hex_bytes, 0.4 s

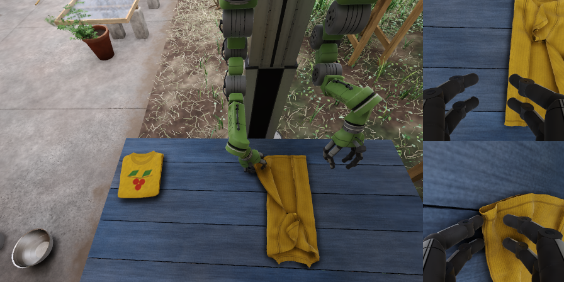R 163 928 460, 41 91 8, 89 -42 17, 25, tips 18 -20 146, 18 21 147, -18 21 147, -18 -21 147. L 444 749 376, -2 93 -37, -100 0 5, 40, tips 19 28 146, 18 -28 147, -18 -28 146, -18 28 146. Base. Camera 1750, -5 83 55, 100 6 0

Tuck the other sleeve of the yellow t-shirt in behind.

80382F834800800800E8C8008458088007AA8018007AA80180084180A800800800800800800ADD800800800800800800800800800800800800800800800
